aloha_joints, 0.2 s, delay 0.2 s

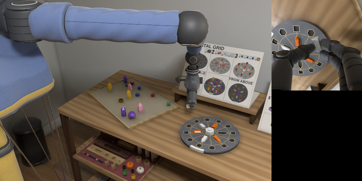R joints 86 58 -111 93 -67 -3 90, 729 -503 139, -1 -1 -100, 83 56 -1, 11, tips 0 -16 176, 15 17 178, -15 18 177. Torso joints 905. Base. Camera -411 -1238 981, 62 62 -48, 68 -73 -7
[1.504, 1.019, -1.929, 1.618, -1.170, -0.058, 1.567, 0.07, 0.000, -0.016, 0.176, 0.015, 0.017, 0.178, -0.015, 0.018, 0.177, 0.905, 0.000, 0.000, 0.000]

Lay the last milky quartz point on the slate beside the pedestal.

[1.471, 1.056, -1.941, 1.439, -1.122, 0.002, 1.601, 0.00, 0.000, -0.008, 0.173, 0.015, 0.008, 0.175, -0.015, 0.014, 0.175, 0.902, 0.000, 0.000, 0.000]
